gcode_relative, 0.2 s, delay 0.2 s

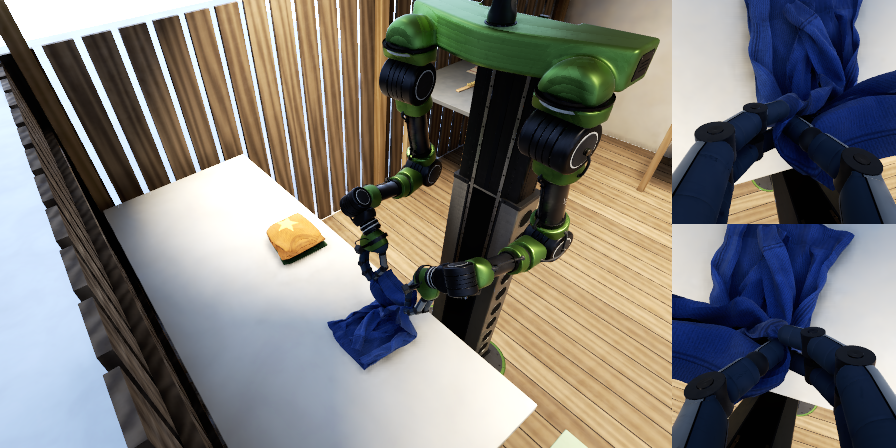R 341 -79 167, 25 23 -94, 28 -95 -15, 0, tips 0 -7 146, 12 4 147, -12 6 147. L 342 81 167, 24 -23 -94, -30 -94 15, 0, tips 0 7 146, 12 -5 148, -12 -5 147. Base. Camera 912 552 1134, -43 -61 -66, -79 62 -5

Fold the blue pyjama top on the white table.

T1 G91 G1 X2.1 Y0.0 Z-0.7
T2 G91 G1 X2.1 Y0.0 Z-0.7
M100 (base) 0.1 0.0 0.0
